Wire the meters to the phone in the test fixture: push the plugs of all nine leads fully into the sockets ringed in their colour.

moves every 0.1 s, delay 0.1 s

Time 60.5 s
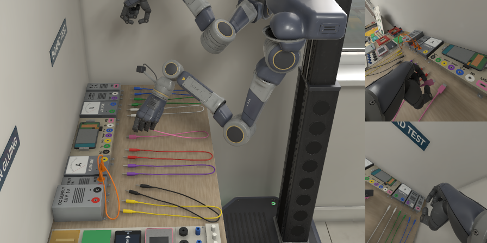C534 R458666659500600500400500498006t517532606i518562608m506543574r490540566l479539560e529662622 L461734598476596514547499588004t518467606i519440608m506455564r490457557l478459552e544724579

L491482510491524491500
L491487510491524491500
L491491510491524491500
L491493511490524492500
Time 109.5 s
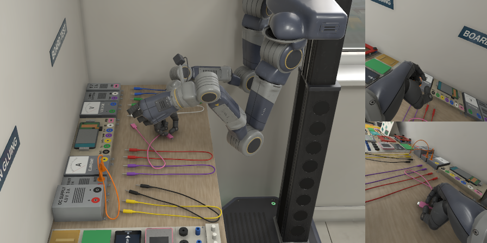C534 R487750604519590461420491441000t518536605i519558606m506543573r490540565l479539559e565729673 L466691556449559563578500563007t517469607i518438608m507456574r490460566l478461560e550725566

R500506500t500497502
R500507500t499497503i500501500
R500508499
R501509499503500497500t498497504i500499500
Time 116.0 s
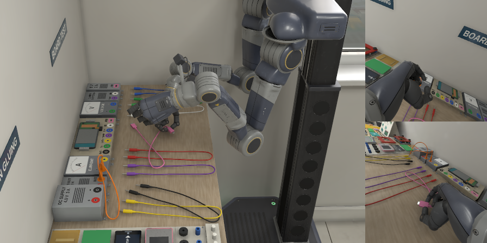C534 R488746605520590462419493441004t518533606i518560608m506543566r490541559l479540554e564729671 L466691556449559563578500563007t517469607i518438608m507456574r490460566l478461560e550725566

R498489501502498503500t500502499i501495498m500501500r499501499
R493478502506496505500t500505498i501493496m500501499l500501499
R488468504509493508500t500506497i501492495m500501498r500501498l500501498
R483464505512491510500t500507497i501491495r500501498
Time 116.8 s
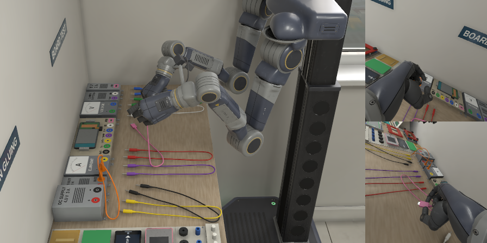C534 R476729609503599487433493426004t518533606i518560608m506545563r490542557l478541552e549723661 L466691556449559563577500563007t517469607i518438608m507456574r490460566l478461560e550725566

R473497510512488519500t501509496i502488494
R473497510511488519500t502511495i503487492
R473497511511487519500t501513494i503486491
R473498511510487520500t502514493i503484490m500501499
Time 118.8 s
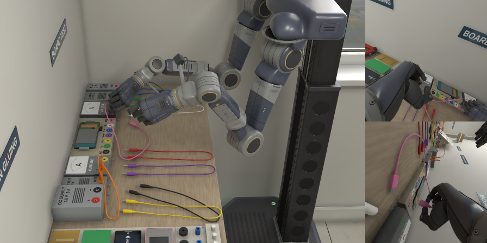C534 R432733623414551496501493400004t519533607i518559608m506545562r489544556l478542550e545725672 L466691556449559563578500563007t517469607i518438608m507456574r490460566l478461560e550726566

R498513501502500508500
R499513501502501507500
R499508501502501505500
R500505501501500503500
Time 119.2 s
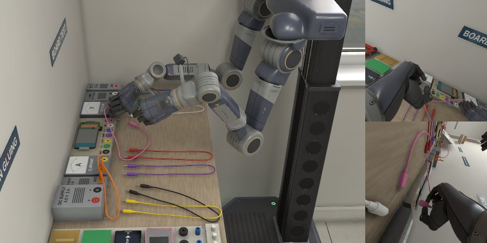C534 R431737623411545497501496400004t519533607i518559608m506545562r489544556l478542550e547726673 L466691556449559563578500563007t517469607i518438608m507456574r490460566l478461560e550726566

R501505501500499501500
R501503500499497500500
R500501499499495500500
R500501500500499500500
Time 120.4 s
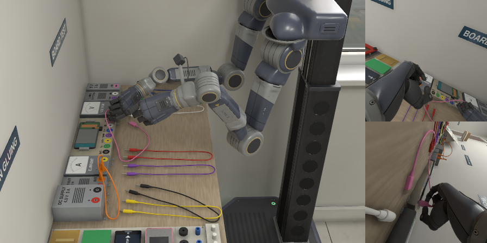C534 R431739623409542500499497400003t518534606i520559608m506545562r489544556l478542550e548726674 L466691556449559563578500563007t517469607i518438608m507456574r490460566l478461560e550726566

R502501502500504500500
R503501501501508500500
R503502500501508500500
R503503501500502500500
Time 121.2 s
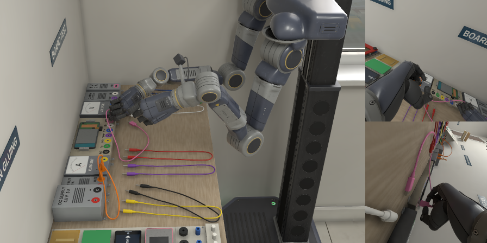C534 R431740623409542501497496400003t517534606i518559608m506545562r489544556l478542550e549726674 L466691556449559563578500563007t517469607i518438608m507456574r490460566l478461560e550726566

hold
hold
R502504502500498499500t504518491i504481487
R502504502499496498500t504521488i505478484
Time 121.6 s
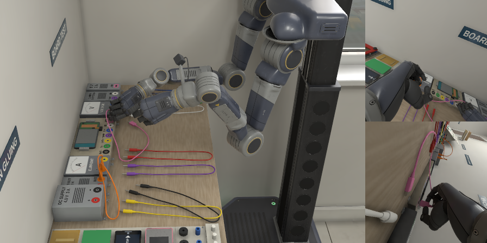C534 R431740623409542502496497400003t517534606i518559608m506545562r489544556l478542550e549726674 L466691556449559563578500563007t517469607i518438608m507456574r490460566l478461560e550726566

R501504501499496498500
Rt504522487i505477483
R502504501500503499500
R502504501500508499500
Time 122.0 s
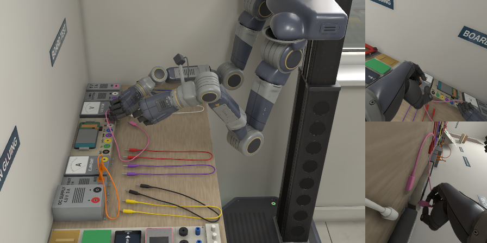C534 R431740623410543498500495400003t517534606i518559608m506545562r489544556l478542550e548726674 L466691556449559563578500563007t517469607i518438608m507456574r490460566l478461560e550726566

R502505501500509500500
R502505502500506500500
R503505502500499499500
R502505502500493499500
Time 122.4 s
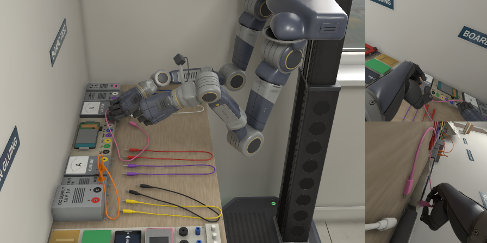C534 R431740623410543507489495401003t517534606i519559608m506545562r489544556l478542550e550726673 L466691556449559563578500563007t517469607i518438608m507456574r490460566l478461560e550726566

R502506502501489499500
R502506502501489500500
hold
R502506502500499499500
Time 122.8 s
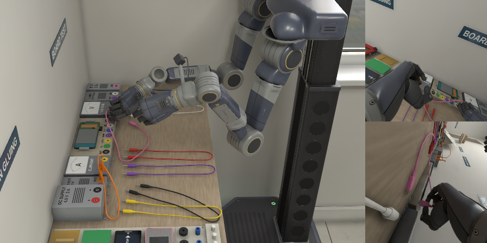C534 R431740623410543495503495400003t517534606i518559608m506545562r489544556l478542550e547726675 L466691556449559563578500563007t517469607i518438608m507456574r490460566l478461560e550726566

R502507501500504499500
R502508501501507499500
R503509502501507499500
R503511502500504499500
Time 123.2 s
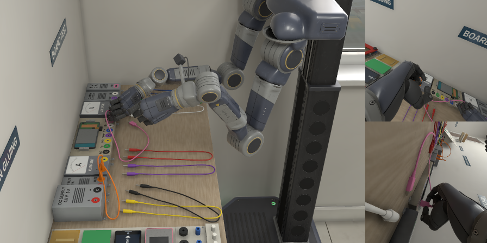C534 R431740623410543500497495400003t517534606i518559608m506545562r489544556l478542550e548726675 L466691556449559563578500563007t517469607i518438608m507456574r490460566l478461560e550726566

R502513502500499499500
R502514502501494499500
R502511502
R502511502501497499500
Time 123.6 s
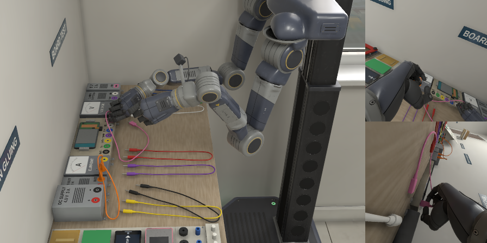C534 R431741623409543499498494400003t517535605i518559608m506545562r489544556l478542550e548726675 L466691556449559563578500563007t517469607i518438608m507456574r490460566l478461560e550725566

R502507501t506522488
R502503501501497498500
R502502501
hold
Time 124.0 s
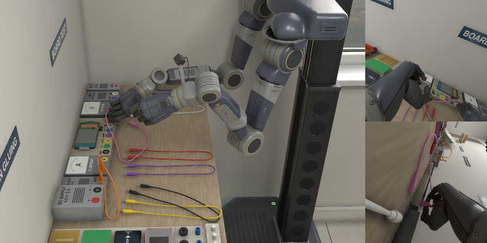C534 R431741623410543498500495400003t517534606i518559608m506545562r489544556l478542550e548726675 L466691556449559563578500563007t517469607i518438608m507456574r490460566l478461560e550726566

hold
R503506501
R502510502
R502513502
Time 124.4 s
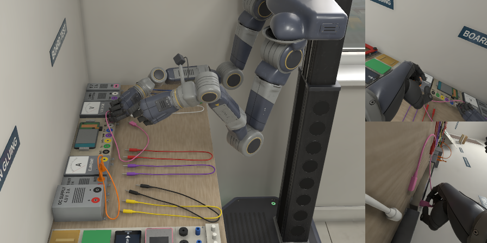C534 R431741623410543497501495400003t518534606i519559608m506545562r489544556l478542550e548726676 L466691556449559563578500563007t517469607i518438608m507456574r490460566l478461560e550725566

R502516502
R502517502t504522486i505477484
R502517501
hold
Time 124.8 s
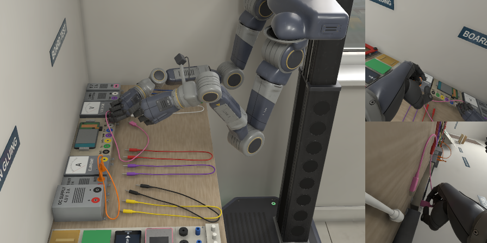C534 R431742623409542497501494400003t516535605i518559608m506545562r489544556l478542550e547726676 L466691556449559563577500563007t517469607i518438608m507456574r490460566l478461560e550725566

R502514501
R502509501
R502503501501499499500
R502502501
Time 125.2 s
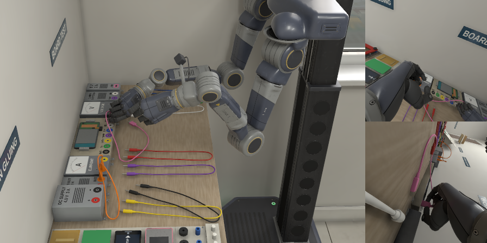C534 R431742623410543497501494400002t515535605i518559608m506545562r489544556l478542550e547726676 L466691556449559563578500563007t517469607i518438608m507456574r490460566l478461560e550726566

hold
R502503501
hold
Rt503517490i504481488
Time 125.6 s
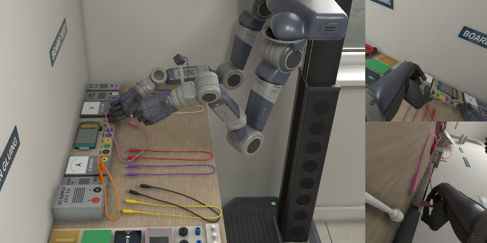C534 R431742623410543497501495400002t516535605i518559608m506545562r489544556l478542550e548726676 L466691556449559563578500563007t517469607i518438608m507456574r490460566l478461560e550726566

R502502501t501506497i501493497
R502500501t500499500i500501500
Rt500497501i500501500
R502500501t500496500i500502499
R508496501t500496500i500503499
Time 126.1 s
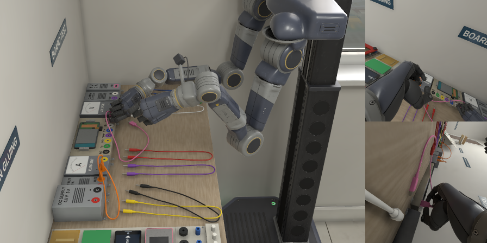C534 R432742623410544497501495400006t515532606i518562609m506545562r489544556l478542550e548726676 L466691556449559563578500563007t517469607i518438608m507456574r490460566l478461560e550726566

R514490501t501494500i499507499m500499505r500498504l500500503
R515482501t501496501m500499506r501497506l500499504
R512478501i499503500m500500506r500499504l501497506
R508482501m500500506r500498504l501499503
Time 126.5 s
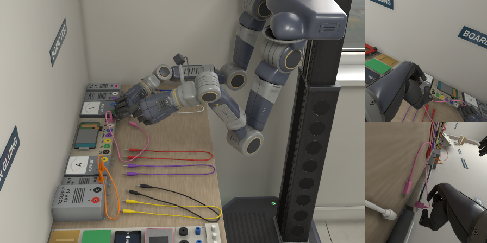C534 R437736623410543497501495400015t516527606i517569608m506544568r490541561l478541555e552728677 L466691556449559563578500563007t517469607i518438608m507456574r490460566l478461560e550726566

R504489501t501500500i500499500m500499505r500498503l501498503
R502494500m500499504r500499503l501499503
Rr500500502
Rr500500502l500500502
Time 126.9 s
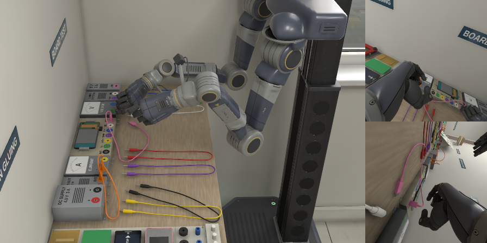C534 R438733623410544497501495400014t517526606i517568608m506543573r490540564l479539558e552728677 L466691556449559563578500563007t517469607i518438608m507456574r490460566l478461560e550726566

Rr500501502l500500501
R502498502500501499500 Lt500502500i500498500
R507492505500505496500
R514484508500510492500 Lt500502500i500498500
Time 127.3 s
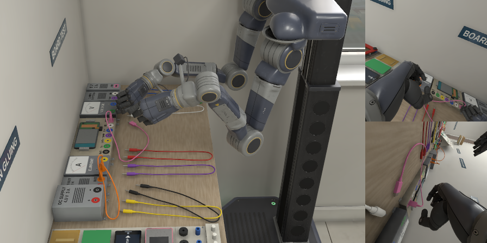C534 R439732624411545498500495400014t517527606i517568608m506543574r490540566l479539560e552728676 L466691556449559563578500563008t517470607i518436608m507456574r490460566l478461560e550726566

R519477513499515488500
R521473516497520485500 L501500503
R517475518496522483500 L501506512498499499500
R513478518495523483500 L500513523497498497500
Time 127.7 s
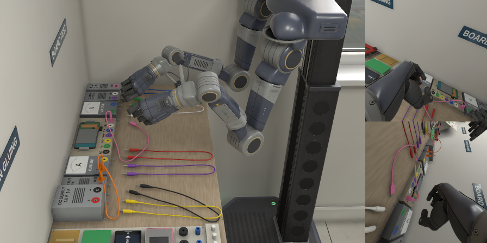C534 R448722631425564519471495404014t517527606i517568608m506543574r490540566l479539560e552727672 L466692558449560562577500564010t517471607i518435608m507456574r490460566l478461560e551726567

R510480517494523484500 L500521535496498496500
R509481516492522485500 L500526544495497495500
R508482516491522485500 L500528548494497494500
R508482516490522486500 L500528548494497494500
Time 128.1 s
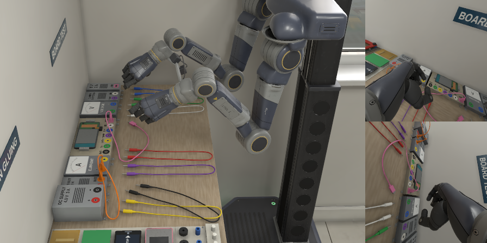C534 R452714638451581532440495420014t517527606i517568608m506543574r490540566l479539560e544723665 L465703575451568555575499567010t517471607i518435608m507456574r490460566l478461560e560729574

R508483516489522487500 L499529547494497494500
R509483517488521488500 L499530547494497494500
R509483518487521489500 L500530546495497495500
R509483518486522490500 L500531544495497495500
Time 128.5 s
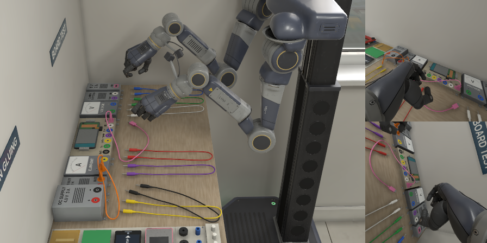C534 R456708645474592529419496441014t517527606i517568608m506543574r490540566l479539560e539719661 L465715593455575548572499570010t517471607i518435608m507456574r490460566l478461560e564730577

R509483518485522491500 L500533540496497495500
R509483519485521493500 L499535535497498496500
R509483519485521494500e491489490 L500532527497499498500
R510483519484521495500e493489490 L501525520498499498500
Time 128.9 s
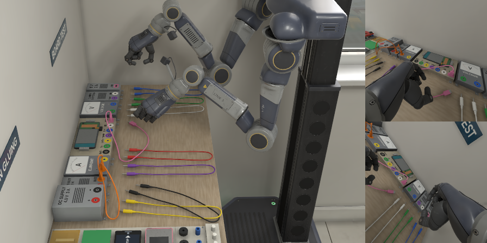C534 R461701653494599509403497476014t517527606i517568608m506543574r490540566l479539560e532713655 L465732610458581541569499572010t517471607i518435608m507456574r490460566l478461560e566730578

R511484519483521497500e494492493 L501517513
R511485519483522499500 L501510508
R511484519484522500500 L501505504
R512484519484521501500
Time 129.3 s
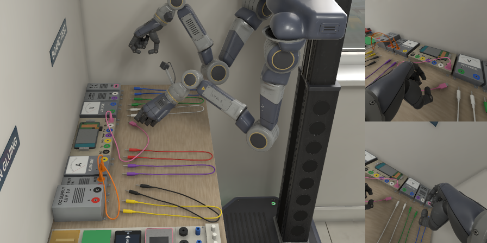C534 R465695659496599487400497505014t517527606i517568608m506543574r490540566l479539560e531710653 L465737614459582541569498573010t517471607i518435608m507456574r490460566l478461560e566730578

R513485519484521502500
R513485518484521503500
R513485518484521505500
R513485518484522507500
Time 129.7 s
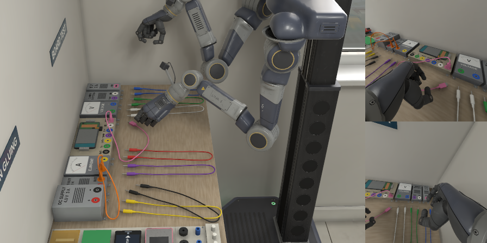C534 R470688666484593466407498537014t517527606i517568608m506543574r490540566l479539560e530708651 L465737614459582541569498573010t517471607i518435608m507456574r490460566l478461560e566730578

R514486518485522508500
R514486517486521509500
R514485516487521510500
R514485516488521511500
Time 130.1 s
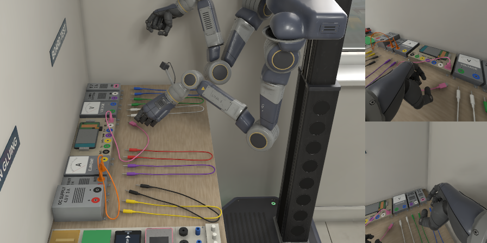C534 R475681674459580455425499566014t517527606i517568608m506543574r490540566l479539560e533709649 L465737614459582541569498573010t517471607i518435608m507456574r490460566l478461560e566730578

R514486516489521512500
R514487515490522513500e525512496
R514487515491522514500e530515499
R513487514492521515500e530517505
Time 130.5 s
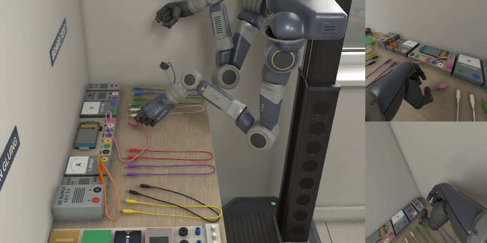C534 R479675681432562461450499587014t517527606i517568608m506543574r490540566l479539560e540713647 L465737614459582541569498573010t517471607i518435608m507456574r490460566l478461560e566730578

R511488512494518513500e527516508
R509491509496514510500e522513509
R506493506498510508500e516509508
R504496504499506505500
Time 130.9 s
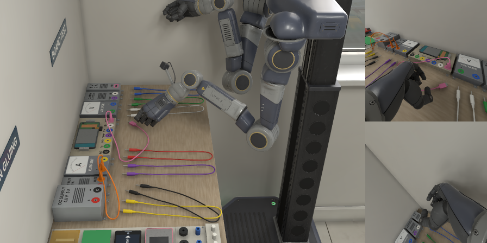C534 R483669686414545476473500596014t517527606i517568608m506543574r490540566l479539560e552719650 L465737614459582541569498573010t517471607i518435608m507456574r490460566l478461560e566730578

R503498502499503503500 L501499500
R502499500
hold
hold
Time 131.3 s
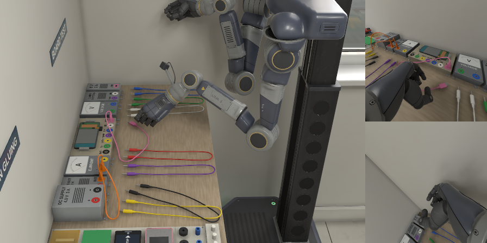C534 R483668687412542479477500597014t517527606i517568608m506543574r490540566l479539560e555721651 L465737614459582541569498573010t517471607i518435608m507456574r490460566l478461560e566730578

hold
hold
R501500500
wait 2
R501500500 L494506507497500497500
L485513514495499495500
L478519521493499493500
L476523523492499492500
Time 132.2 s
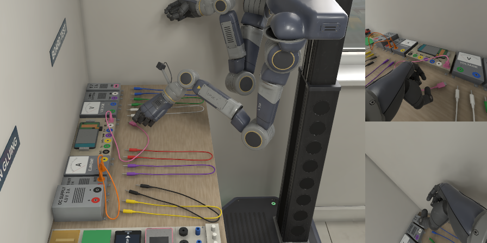C534 R483669687412542479477500597014t517527606i517568608m506543574r490540566l479539560e555721652 L462740617462585537568498573010t517471607i518435608m507456574r490460566l478461560e561729579

L483522517494499494500
L494519507497499497500
R503499499500500500500 L500514502
L501509500
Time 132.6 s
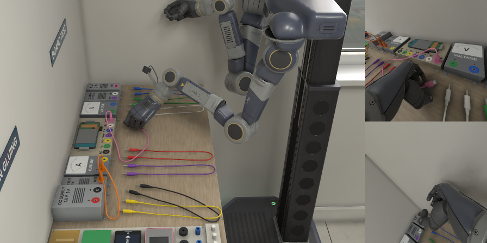C534 R483669687412542479477500597014t517527606i517568608m506543574r490540566l479539560e555721652 L455751624470591529567499574010t517471607i518435608m507456574r490460566l478461560e549726583

L501504500
hold
hold
Lt500495500i500505500
hold
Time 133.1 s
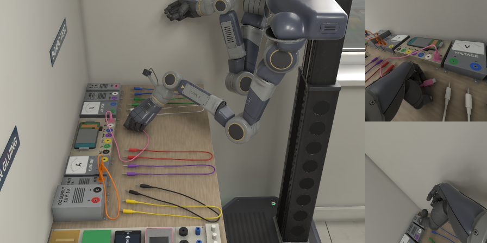C534 R483669687412542479477500597014t517527606i517568608m506543574r490540566l479539560e555721652 L455752624469591529567499574010t517471606i518435608m507456574r490460566l478461560e549726583

Li500505500
Lt500501500i500500501
Lt500500499i500502499l501500499
Lt500497498i501504498m500500497r500500497l501500497
Lt500494497i501506497
Lm500500497r500500497l501500497
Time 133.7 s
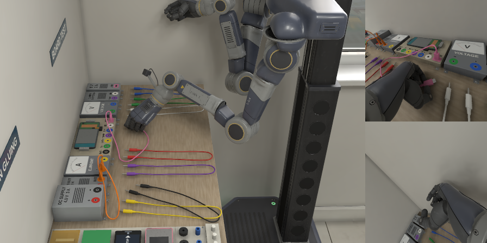C534 R483669687412542479477500597014t517527606i517568608m506543574r490540566l479539560e555721652 L454752624469591529567499574005t518468606i518440607m507457573r490460565l479461558e549726583

L502499500t501494498i501507498m500500497r500500497l501500497
L502494500m500500497r500500497
L501490500t500495498i501506498m500500497r500500497l500500498
L500488500t500497498i501503498m500500497r500500497l500500498
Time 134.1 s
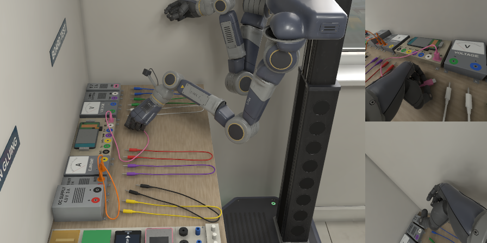C534 R483669687412542479477500597014t517527606i517568608m506543574r490540566l479539560e555721652 L455751624470591529567499574004t518467606i518440608m507456568r491460560l480461554e549726583

L501490500t500498499m500500497r499499498l500499499
L501492500m500499498e495498497
L501494500m500499500r499498500l500499500
hold
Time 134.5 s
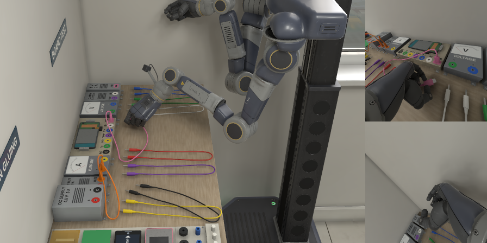C534 R483669687412542479477500597014t517527606i517568608m506543574r490540566l479539560e555721652 L455747624469591529567499574004t518467606i519440608m507456565r490459558l479460553e547726582

hold
hold
L508496505501506500500t500496498i500505497
L516491512501513501500t500494497i501507496m500500499r500499499
